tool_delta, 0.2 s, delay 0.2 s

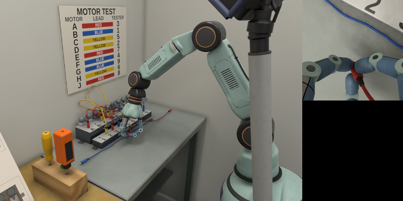R -90 540 923, -19 94 -26, 56 33 76, 7, tips 0 -9 142, 12 5 133, -12 6 133. Base. Camera 587, 1 37 93, 100 -3 0

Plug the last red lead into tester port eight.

R470507453485496487493t500505498i488496492m513495490 B500500500
